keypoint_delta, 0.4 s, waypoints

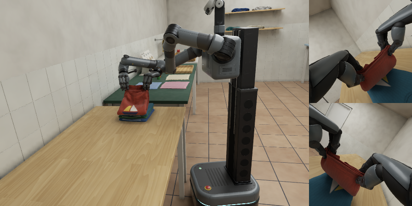R -214 393 1476, 11 85 -52, -2 -52 -85, 0, tips 16 35 123, 24 50 125, 6 51 126, -13 47 121. L -90 393 1453, -36 85 -39, 44 52 74, 0, tips 13 -35 123, 24 -48 124, 6 -51 126, -13 -47 121. Base. Camera 586, -2 33 94, 100 7 0

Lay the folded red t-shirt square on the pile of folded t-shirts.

R511565551501503504501504504t506535483i498478489m500486491r500501500 L511565550502503504502504504t509466483i498521489m500515492r500499500 B500500500
